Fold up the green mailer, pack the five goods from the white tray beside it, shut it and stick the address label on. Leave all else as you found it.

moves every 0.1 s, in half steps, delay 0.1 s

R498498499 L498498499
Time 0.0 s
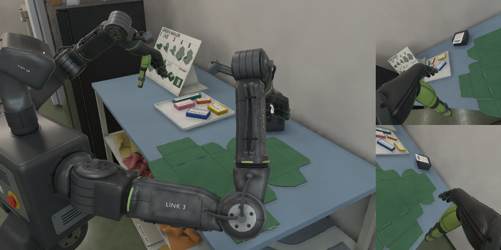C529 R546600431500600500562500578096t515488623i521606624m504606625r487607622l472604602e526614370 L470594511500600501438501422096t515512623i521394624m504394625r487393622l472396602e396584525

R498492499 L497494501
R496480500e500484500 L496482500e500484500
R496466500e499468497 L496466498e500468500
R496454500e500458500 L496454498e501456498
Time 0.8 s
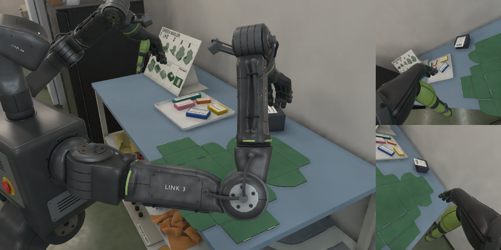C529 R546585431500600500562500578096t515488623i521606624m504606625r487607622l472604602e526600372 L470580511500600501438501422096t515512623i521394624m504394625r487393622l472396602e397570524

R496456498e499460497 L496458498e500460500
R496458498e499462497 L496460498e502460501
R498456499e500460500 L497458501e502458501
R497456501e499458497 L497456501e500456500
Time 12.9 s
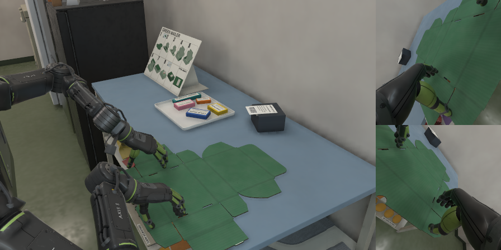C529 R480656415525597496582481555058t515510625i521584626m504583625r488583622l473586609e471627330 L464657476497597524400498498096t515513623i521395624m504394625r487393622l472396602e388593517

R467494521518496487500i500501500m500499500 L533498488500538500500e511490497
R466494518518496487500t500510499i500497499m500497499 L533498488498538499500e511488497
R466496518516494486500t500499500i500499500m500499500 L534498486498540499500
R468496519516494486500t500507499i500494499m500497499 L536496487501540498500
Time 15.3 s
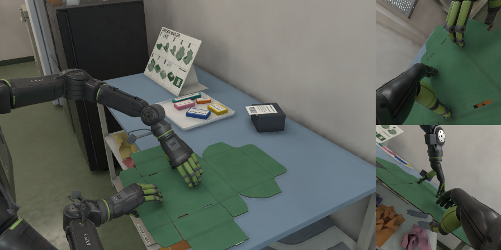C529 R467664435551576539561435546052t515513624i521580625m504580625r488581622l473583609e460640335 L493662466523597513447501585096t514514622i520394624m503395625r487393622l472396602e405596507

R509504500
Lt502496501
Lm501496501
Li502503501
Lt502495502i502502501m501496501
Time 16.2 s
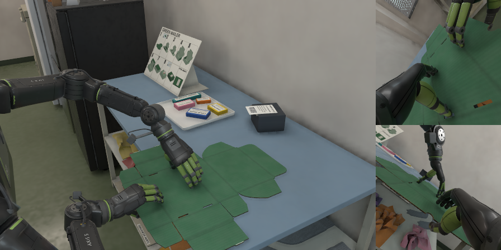C529 R468665435552576539561435546053t515513624i521580625m504580625r488581622l473583609e461640335 L493662467523597513447502584096t515513623i521394624m504395625r487393622l472396602e405596507

R499482497500498500500 Lt502495501
R495454493e513486496 Lt502494501
R500436496500498500500e520482501 Lm500494500
R513432505e522480509 Lt502495501
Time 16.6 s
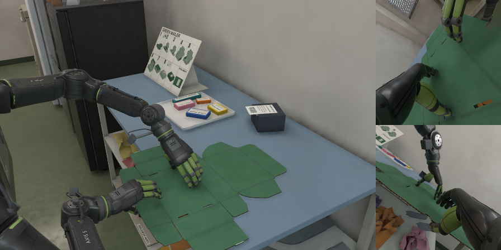C529 R466659434551576540560435547054t515512624i521580625m504580625r488581622l473583609e462639334 L493662467523596512447502585096t515511623i521396625m505395626r487393622l472396602e404596507

R531438514t500504500e527478514 Lt502497500i501500500
R544444520
R555458524t501507500 L496536500506500510500t503497501
R564472524t501509500
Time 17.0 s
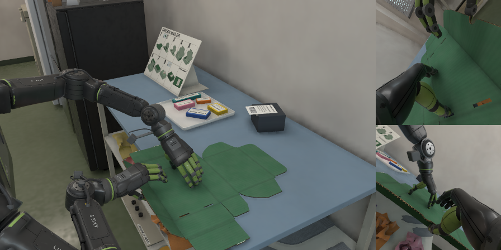C529 R473646437551576540560435547059t514507624i521580625m504580625r488581622l473583609e467634337 L493662467523597513446501584096t515510622i521394624m503393625r487393622l472396602e405596507

R570490516t501511500e522472496
R573504506t501513500e519472485
R563518501t499513500 Lm502497500
R544528498t497511499 Lm503497500
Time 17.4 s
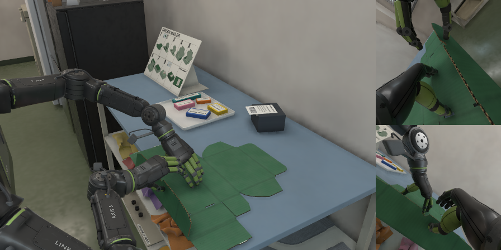C529 R487645441551576540560435547053t518513625i521580625m504580625r488581622l473583609e471628336 L494662467522597513446501584096t515510623i520394624m502392625r487393622l472396602e405596507

R527530496t497509499
R515528497t496506499 Lm504497501
R509520500t496503500 Lm504498501
R507514499t496500500
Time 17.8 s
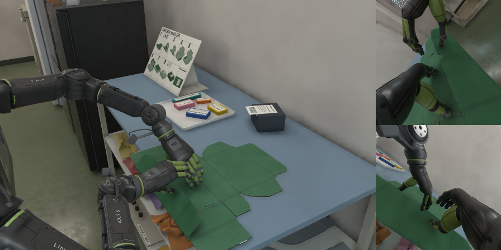C529 R489649440551576540560435547045t517521624i521580625m504580625r488581622l473583609e471629334 L494662467522597513446501584096t515510623i520394624m503392625r487393622l472396602e405596507

Rt496497500 Lt502498500
Rt496496500
Rt496494500 Li503501500m504499500
Rt496493501 Lm505499500
Rt496492501 L491534500
Rt495491501 Lm505500501
Rt495490500
Rt496490500 Li502502501m505501501
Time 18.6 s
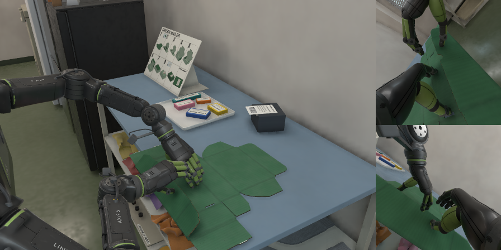C529 R490649441551576540560435547047t515518624i521580625m504580625r488581622l473583609e471629334 L494662467522597513446501584096t516510622i521394624m503392625r487393622l472396602e405596507

Rt496490500
Rt498492500
Rt498492500 Lm504502501
hold
Rt499493500
Lm505503501
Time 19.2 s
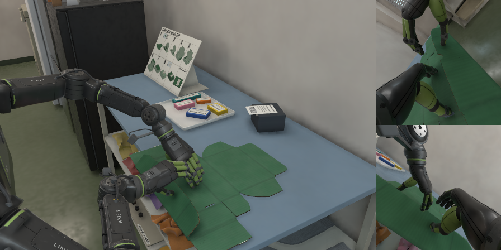C529 R490649441551576540560435547054t513512624i521580625m504580625r488581622l473583609e471629334 L494662467522597513446501584096t516510622i521393624m504392625r487393622l472396602e405596507

Rt500494501 Li501503501
hold
Rt501495501 Li501504501m505504501
Lt501498500
Rt502496500 Lt501498501
Lm504504502
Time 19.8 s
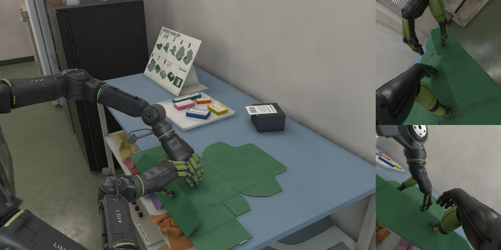C529 R490648440551576540560435547054t514512625i521580625m504580625r488581622l473583609e471629334 L494662467522597513446502584096t515511622i521393623m504392625r487393622l472396602e405596507

Li502505502m504505502
Li502505502
R491504500t502497500
R463482501
R439472496501500503500t502485499i500512500m500512500r500512500l500511498e495510513
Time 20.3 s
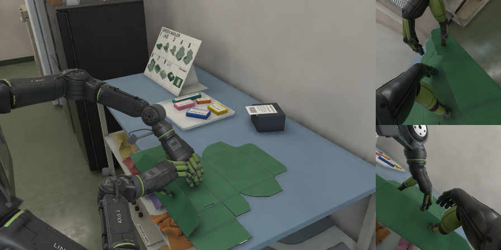C529 R488648440551576539560435547055t514510625i521580625m504580625r488581622l473583609e470629335 L494662466523597513446502584096t515511623i521394624m505393625r487393622l472396602e405596507

R431488478501500507500t502484499i500513500m500513500r500513500l500512498e488514501 Lm503504501
R452510457500502513500t501488499e488508471 L490524502
R498520438501502523500t499499500m500504500e492486437 L490500502
R535520428501502532500t499504500e501460411 L483486507507496508500e498468508
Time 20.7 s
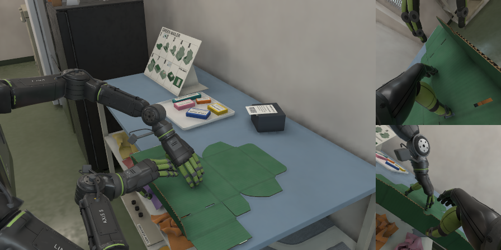C529 R477646435547579539564438546082t517496624i521592625m504592625r488593622l473595607e469631334 L494662467522597513446501584096t515511623i521394624m505393625r487393622l472396602e405596507

R545518422502504535500e501444402 L468484517506482505500t500500501
R544518424503504533500t499503500 L456486524504470502500t499503500m499500500
R546522425501504528500 L450490523502466501500i499498499m497497499
R547524432501502521500 L451492524500466500500t499502499i498496499m497497499
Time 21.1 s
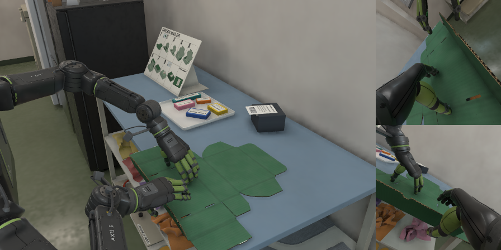C529 R486651418526588540579457544079t515500624i521593625m504593625r488593622l473595607e468618309 L487659471516597518434497575096t516511624i523398625m507397626r487393622l472396602e399587512

R540522449 L453494525499464502500
R527516469501500503500 L453494525499464502500
R511508488 L455494526500466500500
L458498525500466500500
